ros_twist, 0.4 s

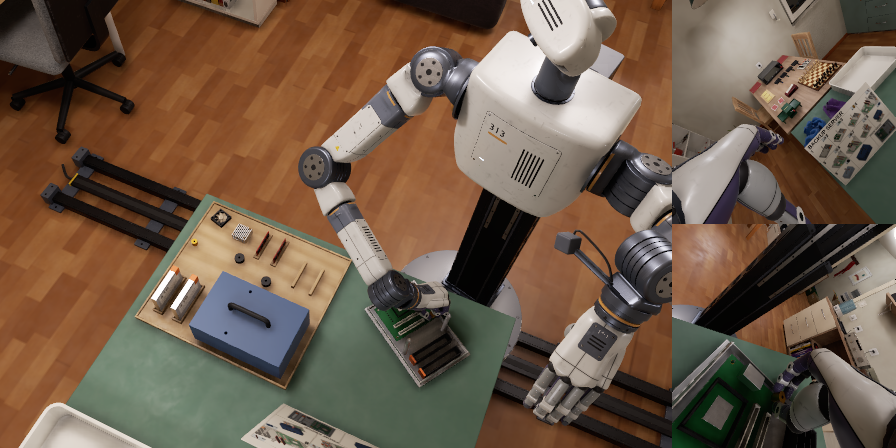R 300 7 37, 3 32 -95, -94 34 9, 8, tips 14 35 124, 24 58 125, 6 58 125, -10 40 61, -21 40 55. L 522 260 602, 0 0 -100, -100 0 0, 96, tips 15 12 123, 21 -106 124, 4 -106 125, -13 -107 122, -28 -104 102. Base. Camera 954 171 1487, -42 -30 -86, -62 79 3

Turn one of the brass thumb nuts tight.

right_twist: {linear: {x: 0.000, y: 0.004, z: 0.000}, angular: {x: -0.02, y: -0.01, z: 1.57}}
right_gripper: {position: 0.013}
right_thumb: {thumb_x: 0.000, thumb_y: -0.006, thumb_z: 0.002}
right_index: {index_x: 0.001, index_y: 0.004, index_z: 0.001}
right_middle: {middle_x: 0.000, middle_y: 0.010, middle_z: 0.002}
right_ring: {ring_x: 0.000, ring_y: 0.000, ring_z: 0.005}
right_little: {little_x: -0.001, little_y: -0.001, little_z: 0.007}
left_twist: {linear: {x: 0.000, y: 0.000, z: 0.000}, angular: {x: 0.00, y: 0.00, z: 0.00}}
left_gripper: {position: 0.096}
left_thumb: {thumb_x: 0.000, thumb_y: 0.000, thumb_z: 0.000}
left_index: {index_x: 0.000, index_y: 0.000, index_z: 0.000}
left_middle: {middle_x: 0.000, middle_y: 0.000, middle_z: 0.000}
left_ring: {ring_x: 0.000, ring_y: 0.000, ring_z: 0.000}
left_little: {little_x: 0.000, little_y: 0.000, little_z: 0.000}
cmd_vel: {linear: {x: 0.000, y: 0.000}, angular: {z: 0.000}}
